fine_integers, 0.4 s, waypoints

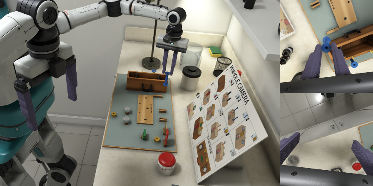R 312 -195 332, 0 0 -100, 29 96 0, 128. L 553 375 158, 1 0 -100, -100 7 -1, 24. Base. Camera 612 -649 789, -14 79 -60, 97 23 8
31219,-19512,33179,-4619,-31046,-32,12800,55256,37494,15761,-21360,23007,-98,2408,0,0,0

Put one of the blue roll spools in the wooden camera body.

31229,-19490,33182,-4621,-31048,-28,12800,53067,43064,17599,-21273,23114,23,2027,-12,0,-1
